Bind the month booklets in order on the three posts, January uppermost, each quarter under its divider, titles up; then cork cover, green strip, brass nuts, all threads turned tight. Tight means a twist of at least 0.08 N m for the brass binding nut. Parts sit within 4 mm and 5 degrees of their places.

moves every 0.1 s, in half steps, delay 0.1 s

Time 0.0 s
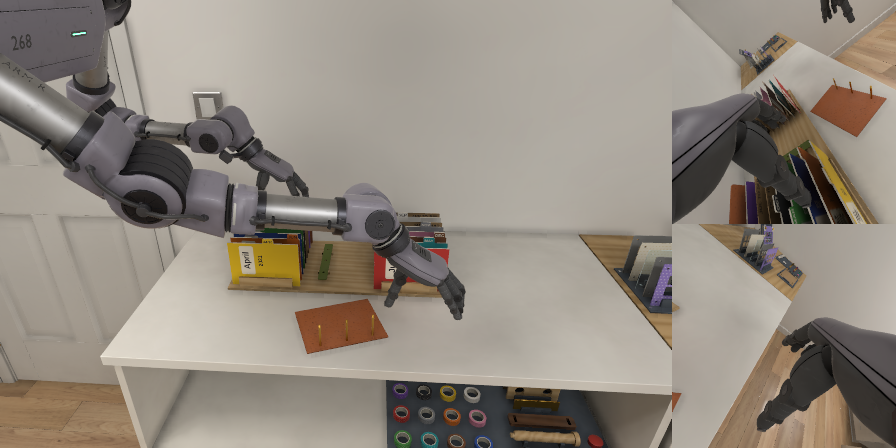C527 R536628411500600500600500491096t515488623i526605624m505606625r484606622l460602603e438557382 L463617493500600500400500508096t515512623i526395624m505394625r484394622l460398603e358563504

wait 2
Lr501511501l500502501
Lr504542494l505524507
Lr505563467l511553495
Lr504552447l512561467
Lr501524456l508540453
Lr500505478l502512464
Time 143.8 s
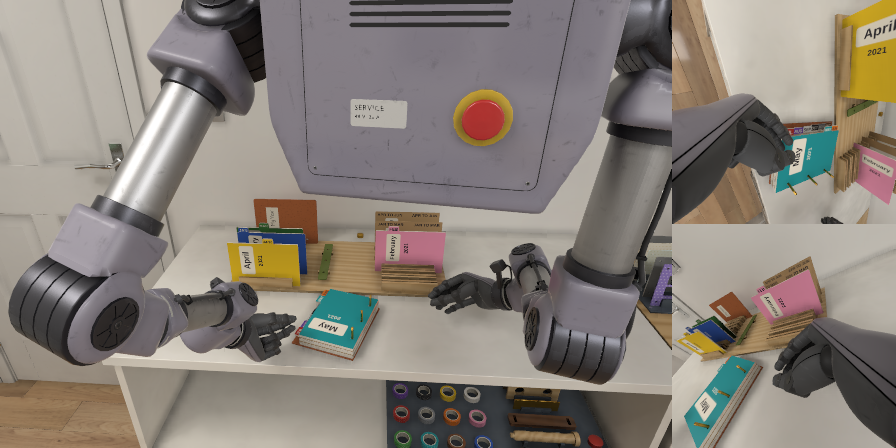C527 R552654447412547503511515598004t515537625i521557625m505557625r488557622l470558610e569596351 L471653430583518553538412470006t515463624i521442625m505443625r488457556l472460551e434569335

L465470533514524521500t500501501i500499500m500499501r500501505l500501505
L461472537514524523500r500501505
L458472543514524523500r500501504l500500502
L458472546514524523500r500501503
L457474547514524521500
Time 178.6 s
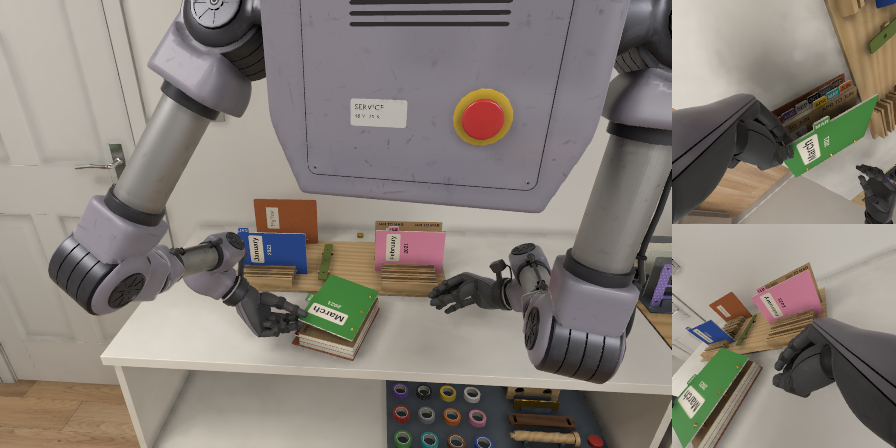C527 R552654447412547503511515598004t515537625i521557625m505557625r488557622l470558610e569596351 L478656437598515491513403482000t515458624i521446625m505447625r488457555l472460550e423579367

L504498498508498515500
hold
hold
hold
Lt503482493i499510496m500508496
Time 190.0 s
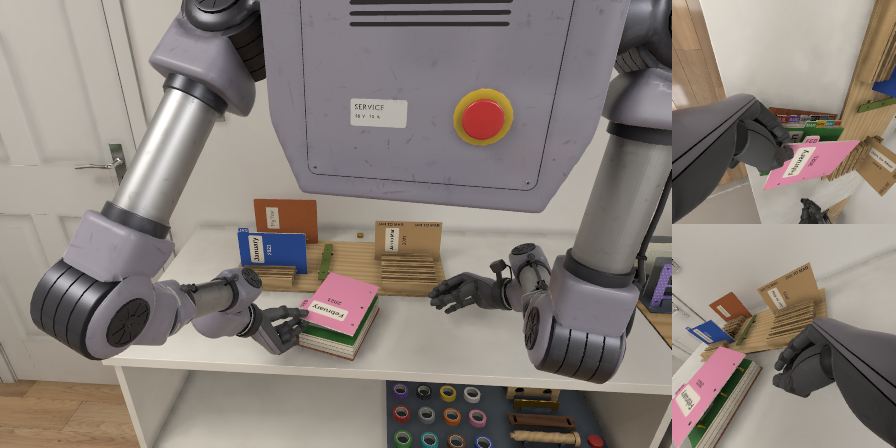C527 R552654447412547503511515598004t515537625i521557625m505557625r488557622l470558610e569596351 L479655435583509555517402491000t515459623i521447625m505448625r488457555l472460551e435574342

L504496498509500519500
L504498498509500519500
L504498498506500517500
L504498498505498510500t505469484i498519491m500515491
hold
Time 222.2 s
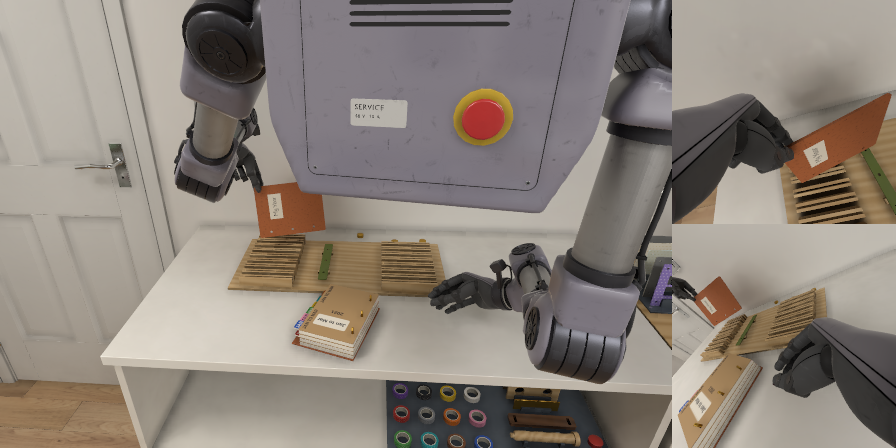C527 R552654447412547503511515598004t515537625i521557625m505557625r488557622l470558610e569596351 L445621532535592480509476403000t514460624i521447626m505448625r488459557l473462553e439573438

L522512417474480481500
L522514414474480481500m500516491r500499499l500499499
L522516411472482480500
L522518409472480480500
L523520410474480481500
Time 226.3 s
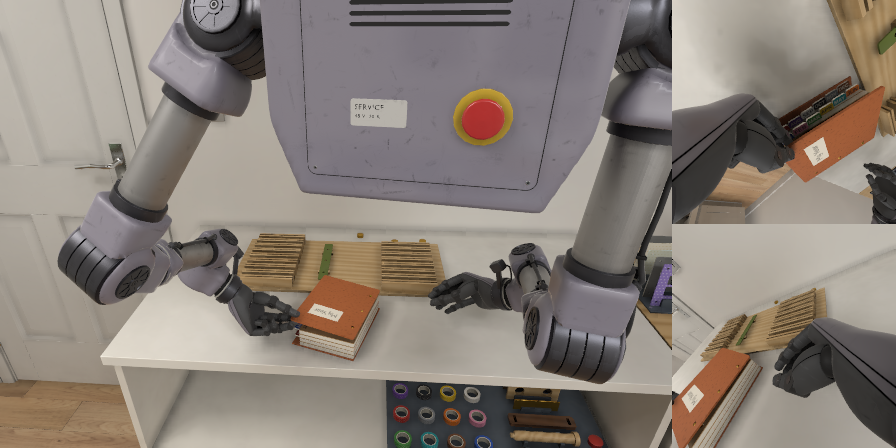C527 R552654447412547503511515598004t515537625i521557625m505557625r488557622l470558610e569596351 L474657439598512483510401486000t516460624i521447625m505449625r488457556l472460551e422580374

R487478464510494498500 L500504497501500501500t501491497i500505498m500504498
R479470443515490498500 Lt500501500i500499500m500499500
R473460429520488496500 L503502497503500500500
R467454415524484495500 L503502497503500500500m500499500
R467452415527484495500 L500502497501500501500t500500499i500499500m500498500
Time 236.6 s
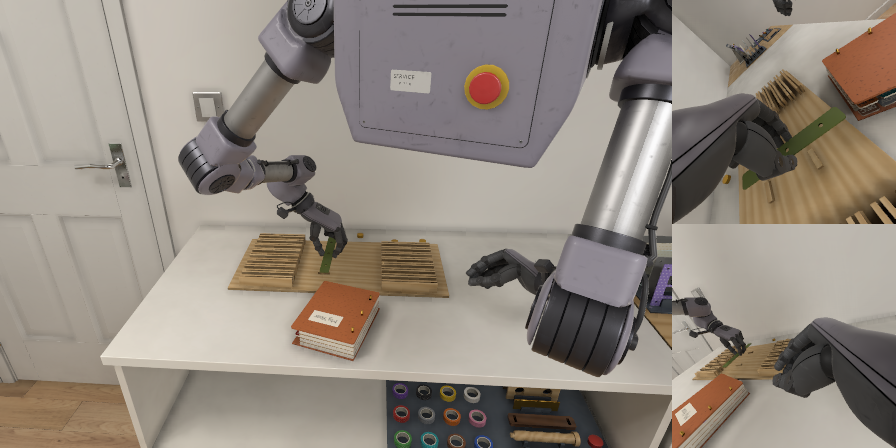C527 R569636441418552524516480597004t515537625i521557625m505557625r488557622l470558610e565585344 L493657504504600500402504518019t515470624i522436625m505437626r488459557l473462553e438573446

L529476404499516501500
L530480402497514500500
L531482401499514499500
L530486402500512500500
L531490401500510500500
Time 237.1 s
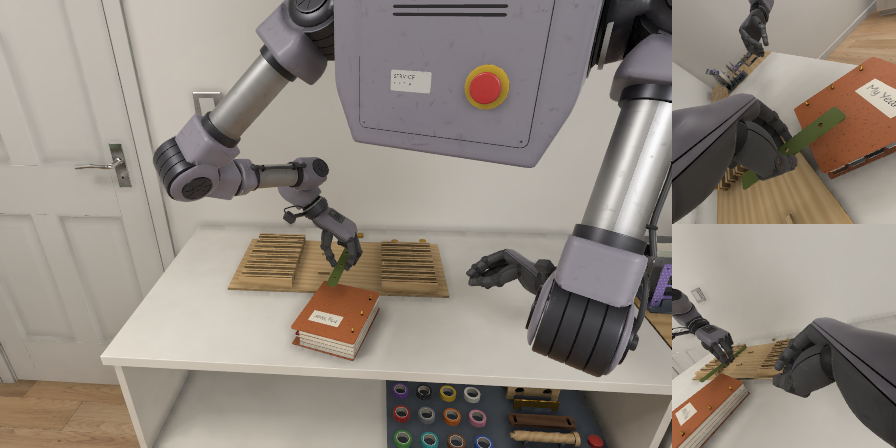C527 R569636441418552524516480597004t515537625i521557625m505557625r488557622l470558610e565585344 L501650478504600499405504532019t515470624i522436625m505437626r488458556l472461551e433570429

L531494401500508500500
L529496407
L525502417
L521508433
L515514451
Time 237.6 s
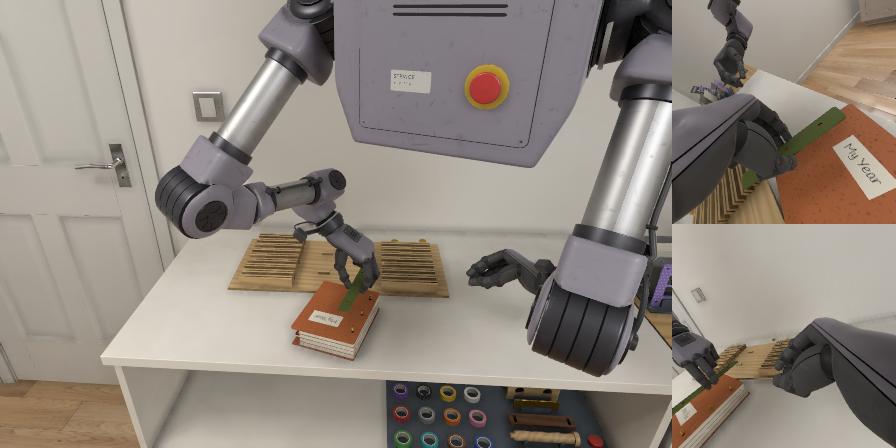C527 R569636441418552524516480597004t515537625i521557625m505557625r488557622l470558610e565585344 L509648452503600500407503538019t515470624i522436625m505437626r488458556l472461551e446572401

L509516470
L504516487
L501512499
hold
hold
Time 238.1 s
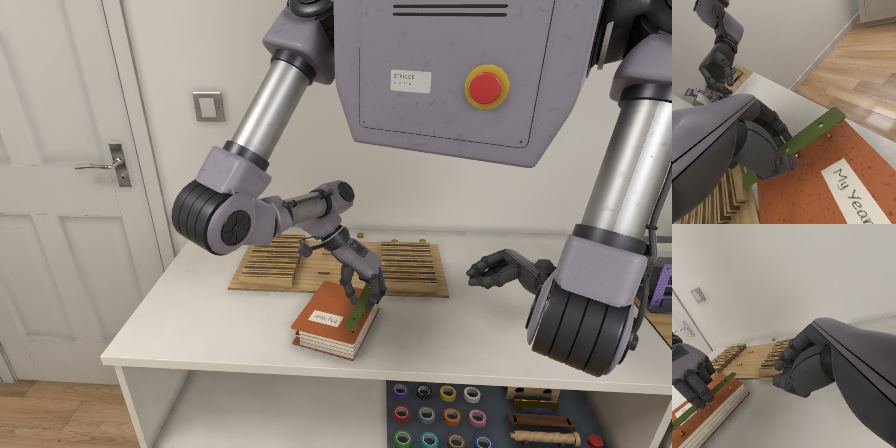C527 R569636441418552525516480597004t515537625i521557625m505557625r488557622l470558610e565585344 L511652444503600500407503538019t515470624i522436625m505437626r488458556l472461551e454573392

L500500500
hold
L500504500500504500500
L499510499500506500500
L501514499500508500500
L501514499501506501500
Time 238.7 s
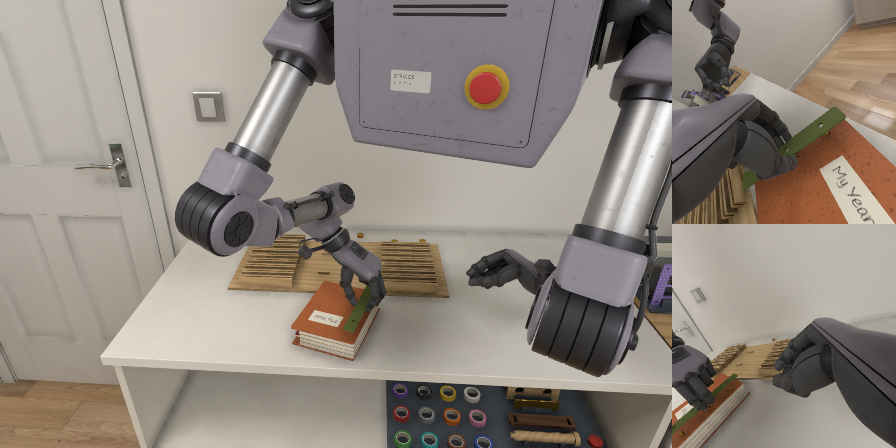C527 R569636441418552525516480597004t515537625i521557625m505557625r488557622l470558610e565585344 L511654444503600499409503540019t515470624i522436625m505437626r488458556l472461551e455574392

L500512500501504501500
L499508499
L500504500
L500506500
L500506500501500501500
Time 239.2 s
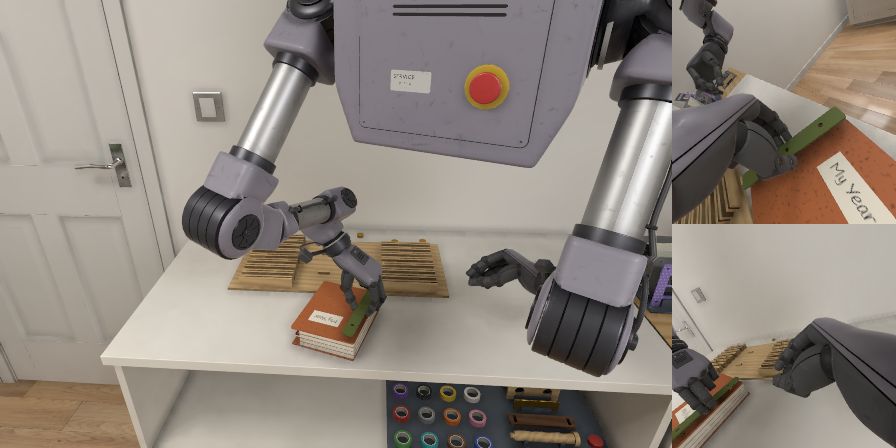C527 R569636441418552525516480597004t515537625i521557625m505557625r488557622l470558610e565585344 L511656444503600500410503543019t515470624i522436625m505437626r488458556l472461551e457575392

L503504500503500506500
L504504498503500511500
L504504498506500514500
L501504499506500511500
hold
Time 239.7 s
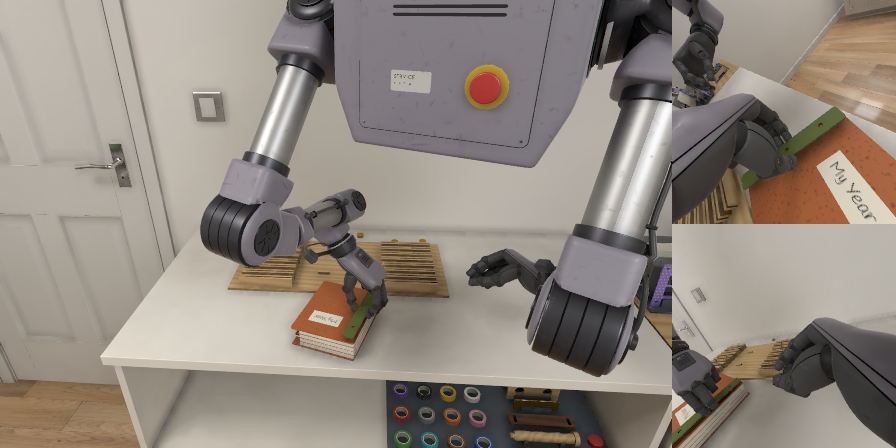C527 R569636441418552524516480597004t515537625i521557625m505557625r488557622l470558610e565585344 L511658444494600504410493543019t515470624i522436625m505437626r488458556l472461551e466577387

L499500501500500503500
hold
hold
L501500499503500503500t501493498i500503499m500504498l500499500
L501502499503500506500t500501500i500501500m500501500l500501500
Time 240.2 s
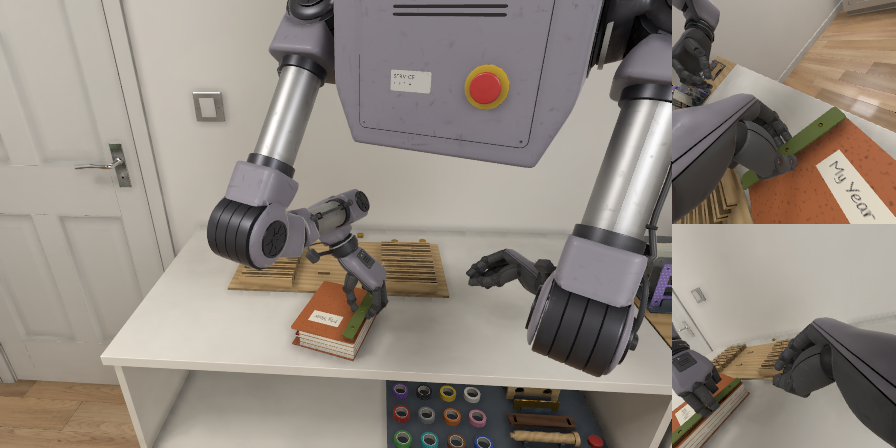C527 R569636441418552525516480597004t515537625i521557625m505557625r488557622l470558610e565585344 L511658444492600505410491543019t515471624i522436625m505437626r488458556l472461551e468577387

L501502499503498506500i500499500m500499500l500501500
L500500500l500501500
L499492499500500497500t500500499i500498500m500499500
L497482500495500490500t500501500i500498500m500499500l500499500
L494468503494500486500t500505500i500495500m500494500
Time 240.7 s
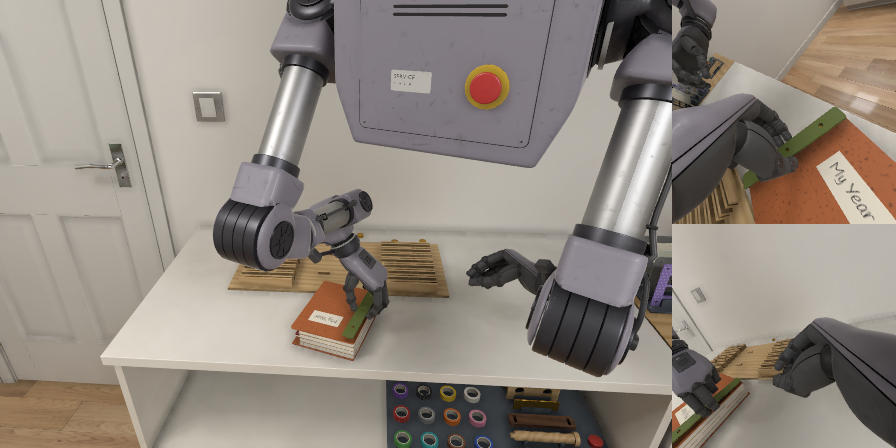C527 R569636441418552524516480597004t515537625i521557625m505557625r488557622l470558610e565585344 L511656444493600505410492542024t515473624i522434625m505435626r488458556l473461551e467576386

L496456504494500483500t500506500i501494500m500492499r500501505l500501504
L499456501492500485500r500502506l500501506
L499468499495500490500m500497500r500502506l500501507
L500482500497500494500r500501505
Lr500500504
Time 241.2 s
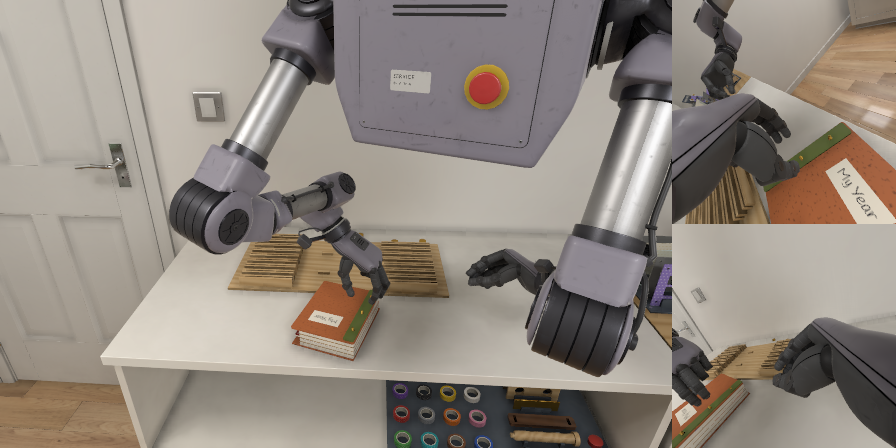C527 R569636441418552524516480597004t515537625i521557625m505557625r488557622l470558610e565585344 L511647444503600500409503542036t515479624i523428625m505427625r489460562l473462557e454572391

Ll500500501
hold
hold
Lt500504501i500495501m500504498
Lt500514502i502485502m500517487
Lt500525501i502478502m500527469
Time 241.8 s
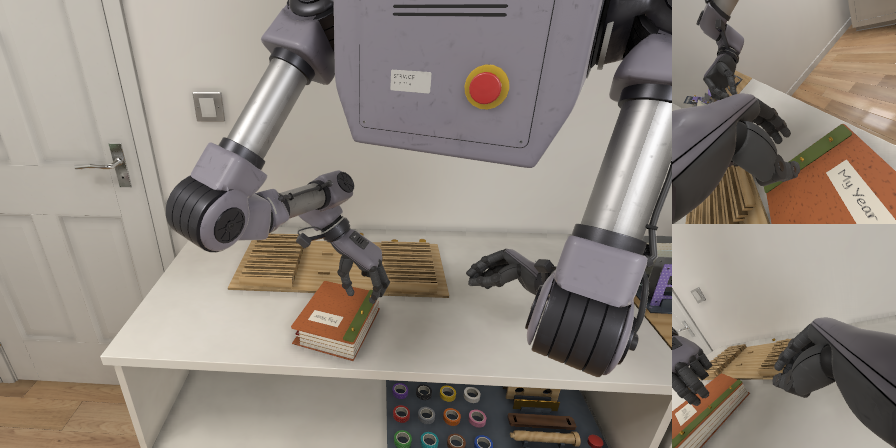C527 R569636441418552525516480597004t515537625i521557625m505557625r488557622l470558610e565585344 L511647444504600500409504542038t515481625i523425626m505430624r489460566l473462559e452572392

Lt500527498i502474498m500524459l500500501
Lt500521497i502482497m500513466
hold
Lm500501493
Lm500499495
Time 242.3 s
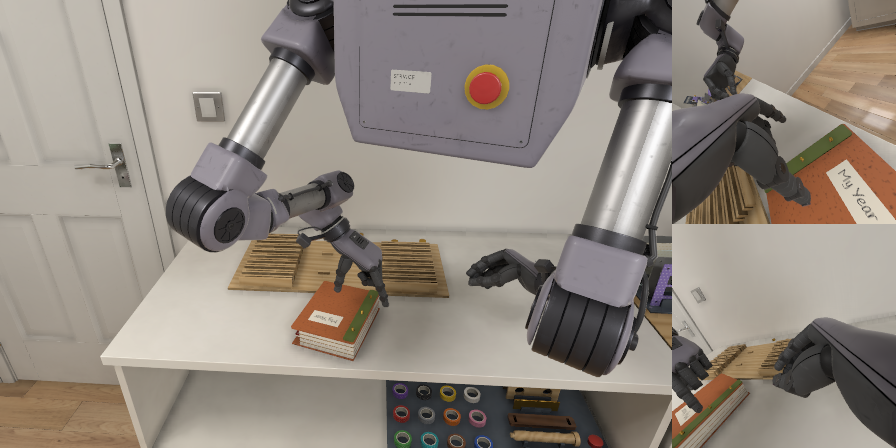C527 R569636441418552525516480597004t515537625i521557625m505557625r488557622l470558610e565585344 L511647444504600500409504542070t515512623i526396625m505457579r489460566l473462560e452572392

hold
hold
L502488504t500493501i499506501
L503478514500498500500t500490501i499509501
L510480539500492500500t500487501i499511501
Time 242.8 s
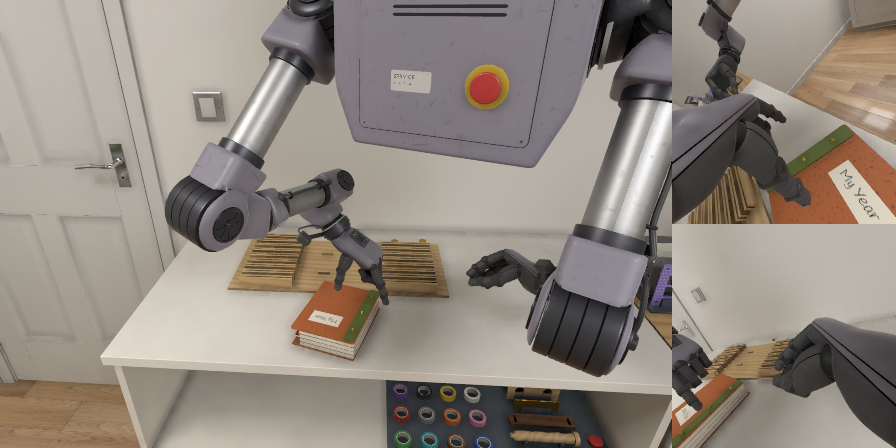C527 R569636441418552525516480597004t515537625i521557625m505557625r488557622l470558610e565585344 L511645445504600500409504542066t515509624i525399625m505456574r489460566l473462560e452572392

L520490564500488500500t500489499i499511499
L525498582501486501500t500489494i499511494
L526502589500484500500t500489489i499511489
L528506594500482500500t500489486i499510486
L527508595501482501500t500490489i499509489
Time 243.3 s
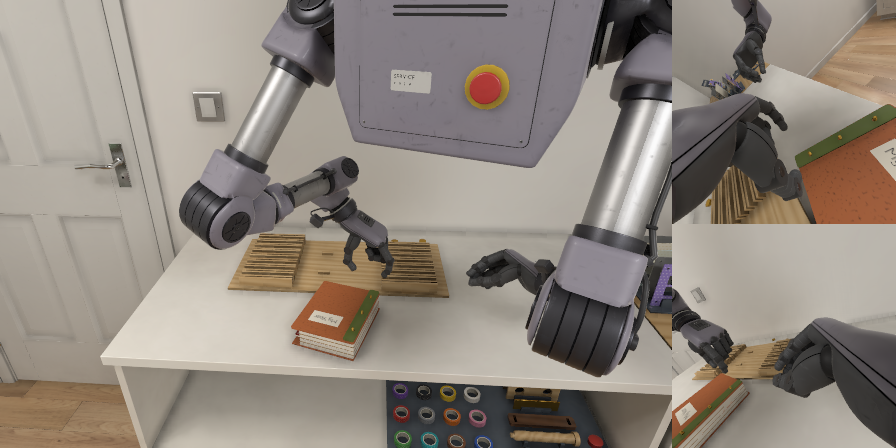C527 R569636441418552525517480597004t515537625i521557625m505557625r488557622l470558610e565585344 L517643465504600500405503531037t515490617i524418618m505456574r489460566l473462560e451579406

L528508594500482503500t500490494i499509494
L528508591499482501500t500497500i500499500
L528510591500482500500t501496499i500504499m500500499r500500499l500500499
L528510594501482501500t500497500i500502500m500501500r500500501
L528512594501482501500t500496499i499506499m500501500
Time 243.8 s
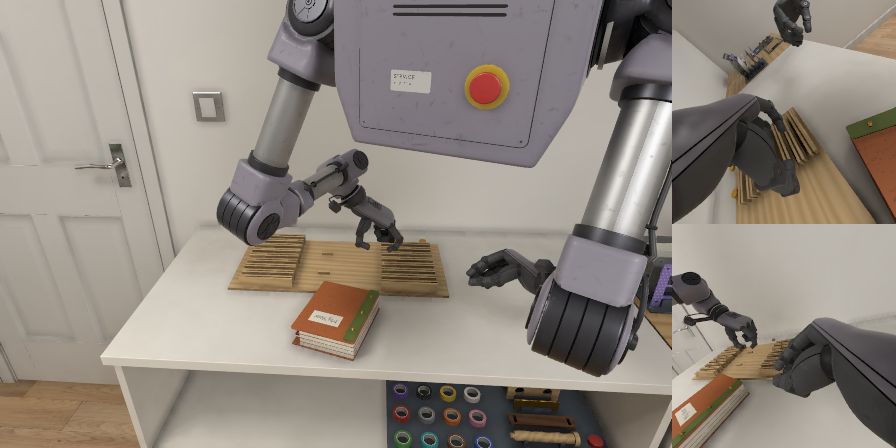C527 R569636441419552525517480597004t515537625i521557625m505557625r488557622l470558610e565585344 L524646490502600500401502514023t515480609i523426610m505456574r489460565l473462559e460588425

L528512594501482501500t500499500i500501500m500500501r500500501
L526512589501482501500t501497499i500504499m500500498r500500498l500500499
L528512591500482500500t501500500i500501500m500499500r500500499l500500501
L528514594500482500500t500501500i500502500l500500501
L527516592501484501500t500498499i500504499m500500499r500500499l500500499
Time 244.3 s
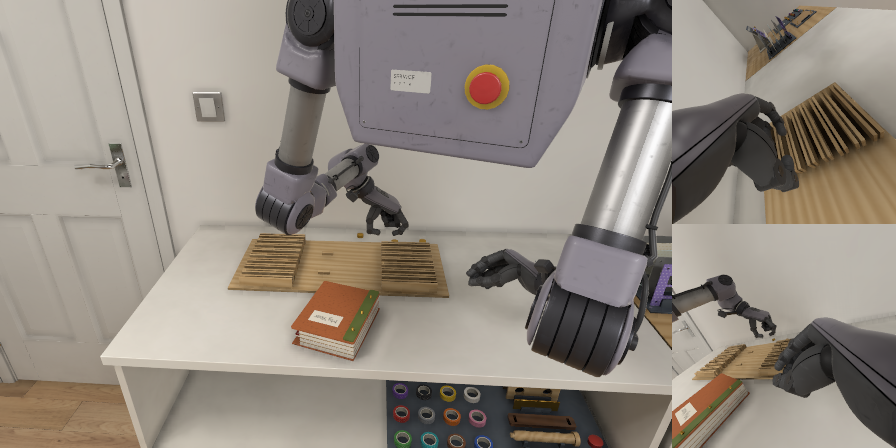C527 R569636441419552525517480597004t515537625i521557625m505557625r488557622l470558610e565585344 L532650518502600499400502495018t516477608i523431609m505456574r489460565l473462559e476593447

L526516589501484501500t499501500i500500501m500500501r500500501l500501500
L526516589501482501500t499500500
L525516582503484500500m500500501l500500501
L521516568503486500500i500499500
L515516549501490501500
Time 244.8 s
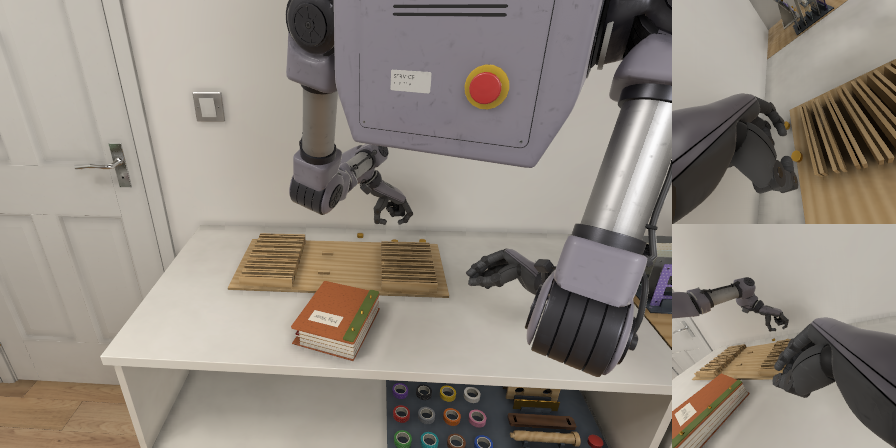C527 R569636441419552525517480597004t515537625i521557625m505557625r488557622l470558610e565585344 L538654539501600500402501482018t515477608i523431610m505456575r489460566l473463559e488592461

L508516532501494501500
L503510514
hold
hold
hold
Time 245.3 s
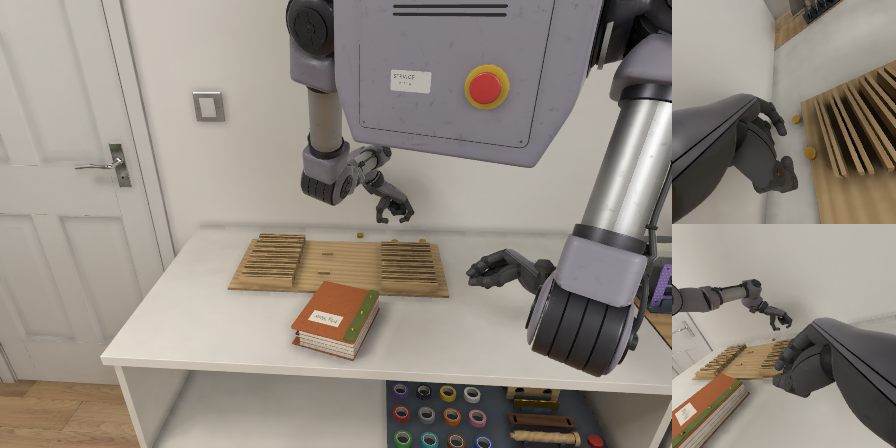C527 R569636441418552525516480597004t515537625i521557625m505557625r488557622l470558610e565585344 L540657545501600500402501478018t515477608i523431610m505456574r489460566l473462559e493590468

L501520496
L502540491
L505548488
L504548487500500503500
L502546491
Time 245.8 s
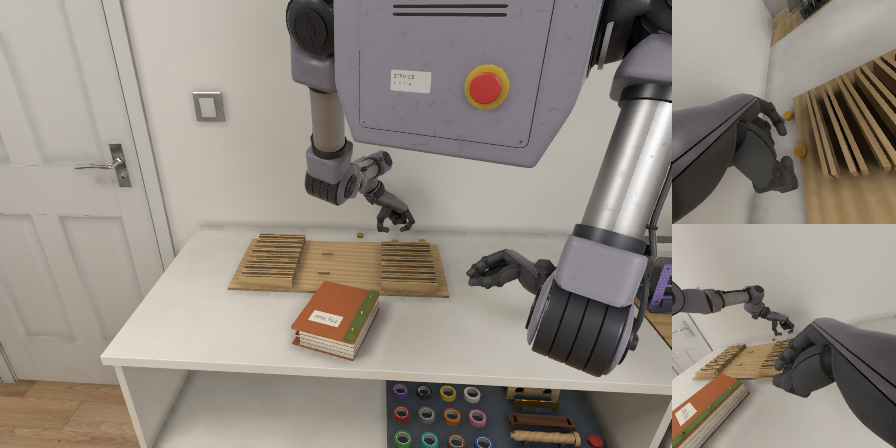C527 R569636441418552525516480597004t515537625i521557625m505557625r488557622l470558610e565585344 L541665543501600500402501478018t515477608i523431610m505456574r489460566l473462559e495590468

L500538497
L500526500
L500516500
L500508500
L500502503
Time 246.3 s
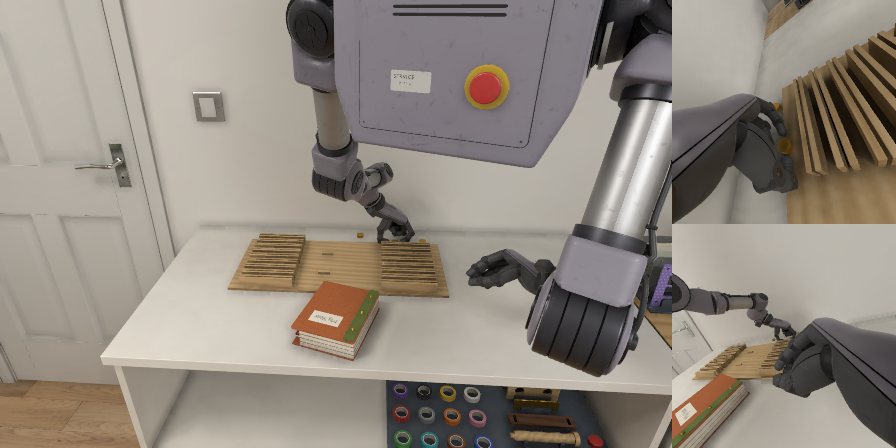C527 R569636441418552525516480597004t515537625i521557625m505557625r488557622l470558610e565585344 L541673542500600500402500478018t515477608i523431609m505456574r489460566l473462559e499589470

L500502500
hold
hold
Lt501497500i500503500
Lt500495500i499505500
hold
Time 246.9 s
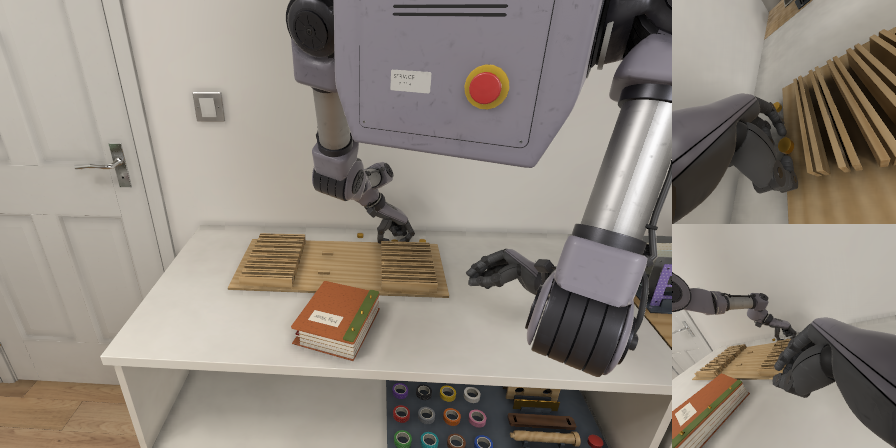C527 R569636441418552525516480597004t515537625i521557625m505557625r488557622l470558610e565585344 L541673543500600501402500478016t515475608i523433609m505456574r489460566l473462559e499589470

Li500504500
Li499504500
Lt500499500i499504500
Lt500498500i499504500
Lt501500500i500501500
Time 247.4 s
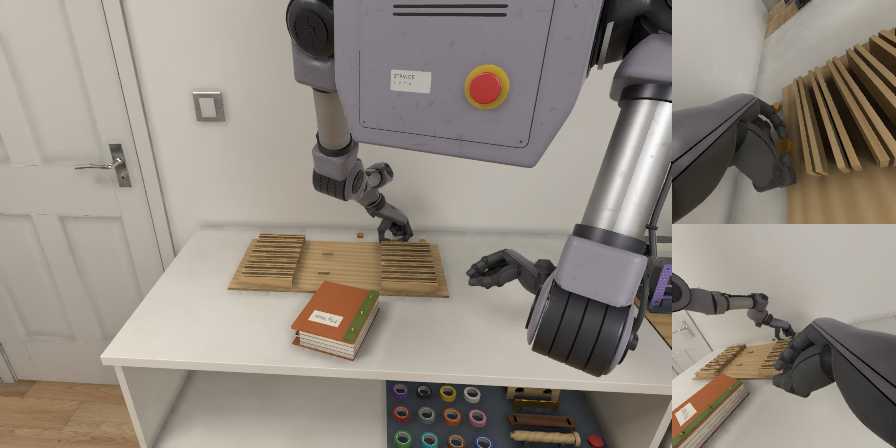C527 R569636441418552525516480597004t515537625i521557625m505557625r488557622l470558610e565585344 L541673542500600500402500478009t515472608i522439609m505456574r489460566l473462559e499589470

Lt501497499i500503499m500500498r500500498l500500498
Lt501494498i500505497m500500497r500500497
Lm500500497l500500497
Lt501492498i500507497m500500497r500500497
L499492501500498500500m500500497r500500497l500500498
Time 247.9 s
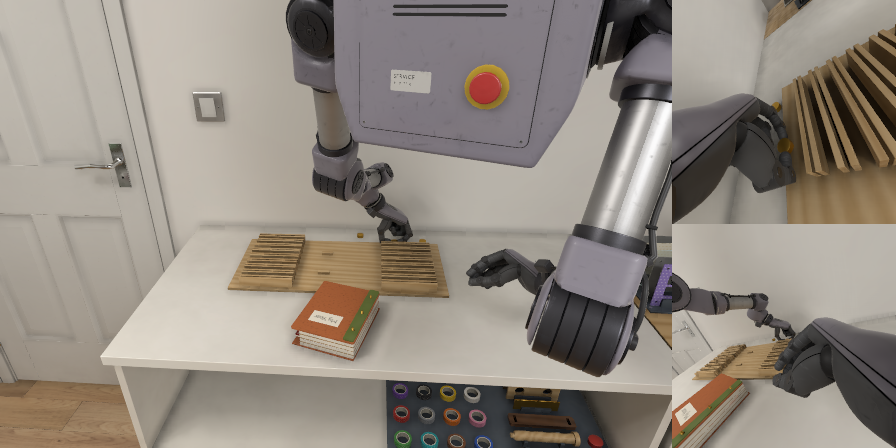C527 R569636441418552524516480597004t515537625i521557625m505557625r488557622l470558610e565585344 L541673542500600500402500478007t515470608i522440609m505456571r489460563l473462557e499589470

L497478503500494500500m500500497l500500498
L490468507500480500500m500500497r500500497l500500498
L482464513500464500500m500500497l500500498
L472464515501450499500
L464462513501440499500t501493497m500500497r500499497l500499498
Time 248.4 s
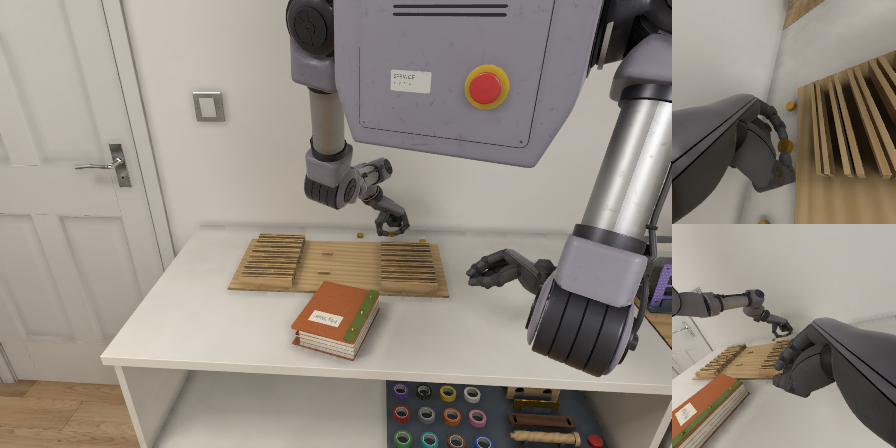C527 R569636441418552524516480597004t515537625i521557625m505557625r488557622l470558610e565585344 L537665545500600501411500454007t515470608i522440609m505456566r489460559l473462554e493592462

L456462503500436500500
L452464496500434500500
L450470487500434500500m500499498r500499499l500499499
L450476481500436500500
L449482475500436500500
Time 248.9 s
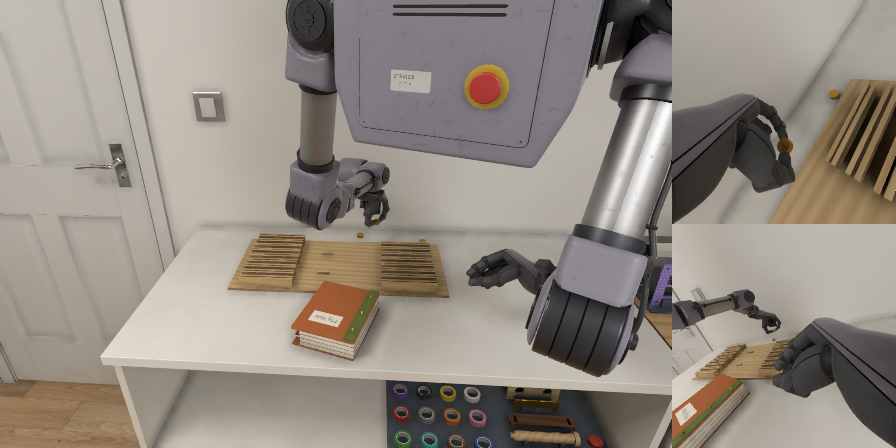C527 R569636441418552524516480597004t515537625i521557625m505557625r488557622l470558610e565585344 L525656544500600500448500414007t515470608i522440609m505456564r488458556l472461552e487595450

L448484471500434500500
L450488465500434500500
L453492465500434500500
L453496462499434501500
L454498461499436501500
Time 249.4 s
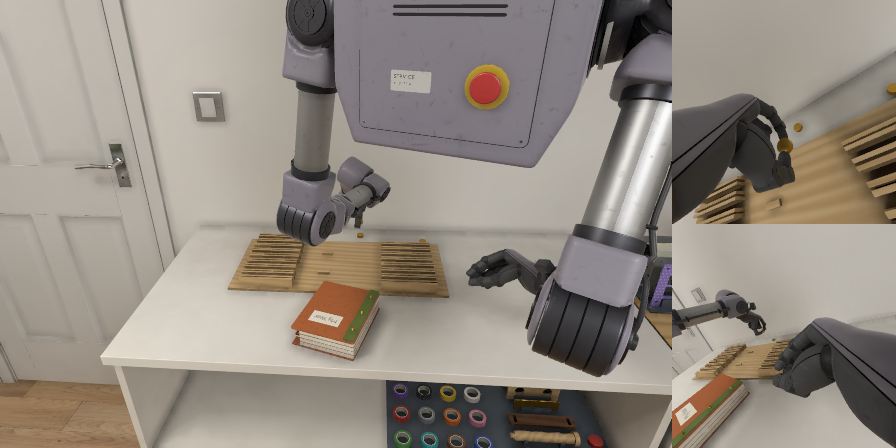C527 R569636441418552524516480597004t515537625i521557625m505557625r488557622l470558610e565585344 L512652535501600500508500400007t515470608i522440609m505455563r488458556l472461552e484596436

L454500458499434501500
L456502457499434501500
L458504454499434501500
L460506452499436501500
L461510451499434501500
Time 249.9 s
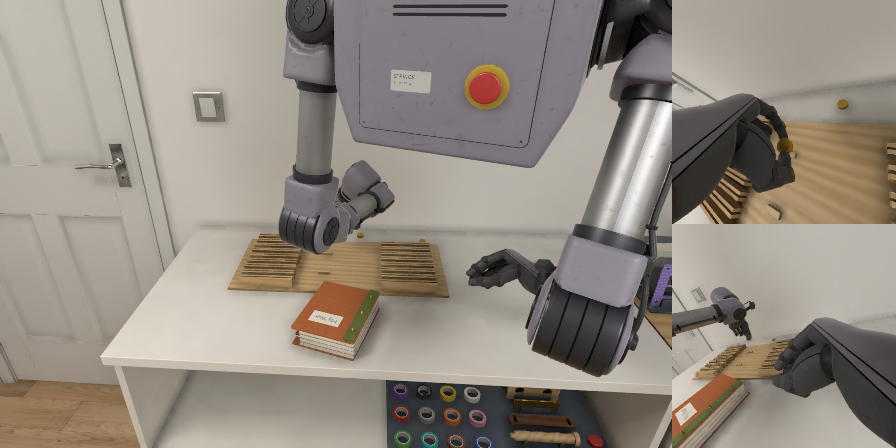C527 R569636441418552524516480597004t515537625i521557625m505557625r488557622l470558610e565585344 L500652524501600501564500423007t515470608i522440609m505455563r488458556l472461552e486596428

L463512452499434501500
L465514449497434500500
L465516449497434500500
L468518449497434500500
L472518447497434500500
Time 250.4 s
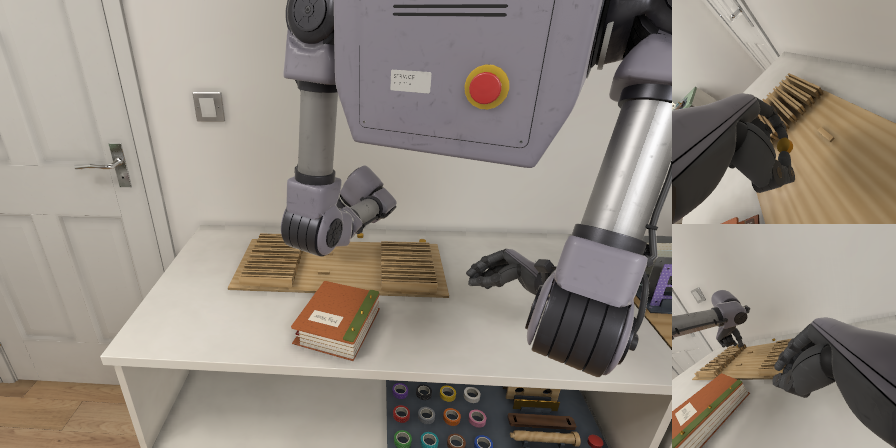C527 R569636441418552524516480597004t515537625i521557625m505557625r488557622l470558610e565585344 L490655510501600502597500475007t515470608i522440609m505455563r488458556l472461552e487596426

L474520446497436500500
L475524444497434500500
L479524448497438500500
L484522455496444499500
L489522462496456499500
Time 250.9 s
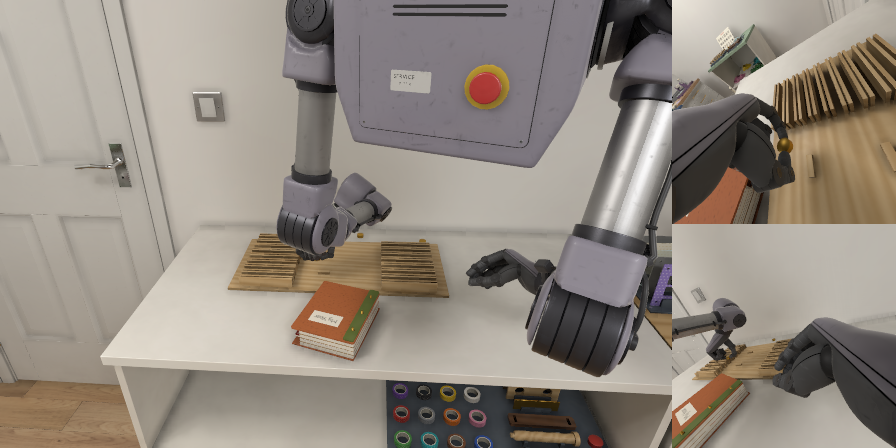C527 R569636441418552524516480597004t515537625i521557625m505557625r488557622l470558610e565585344 L484660496500600502595499532007t515470608i522440609m505455563r488458556l472461552e485596427

L492520476497470500500
L497514486497484500500
hold
L500502497500498500500
hold
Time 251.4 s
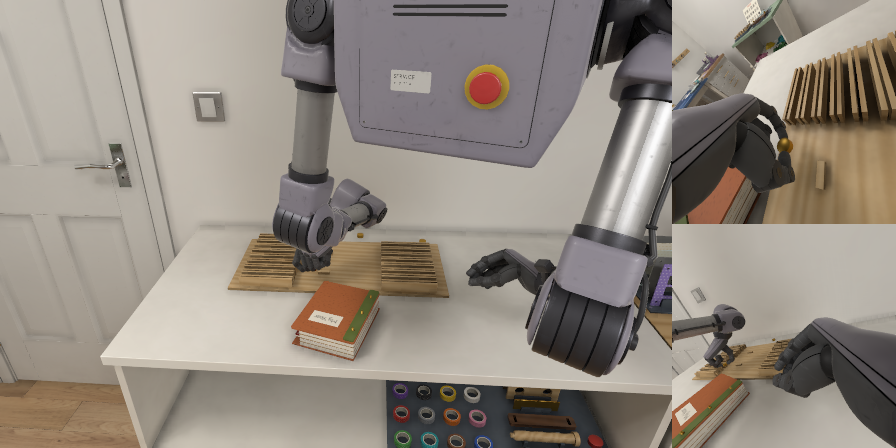C527 R569636441418552525516480597004t515537625i521557625m505557625r488557622l470558610e565585344 L482664492500600501586500551007t515470608i522440609m505455563r488458556l472461552e483596429

L500500500
R500496500 L501494501
R500482500e500482500 L501480501e501482501
R500466500e500464500 L500466500e501464501
R500458500e500456500 L500460500e501456501
